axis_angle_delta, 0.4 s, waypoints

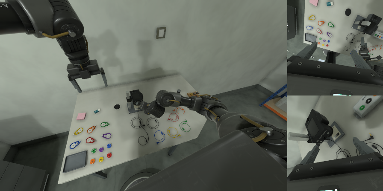R 545 -214 137, 70 3 -71, -45 -77 -46, 110. L 562 52 409, 0 0 -100, 0 -100 0, 110. Camera 125 -31 729, 64 -27 -72, -39 -92 0

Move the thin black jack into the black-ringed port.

right position: 1.2 2.7 0.1; rotation: -0.83 -0.19 0.52 33.1
left position: 0.0 0.0 0.0
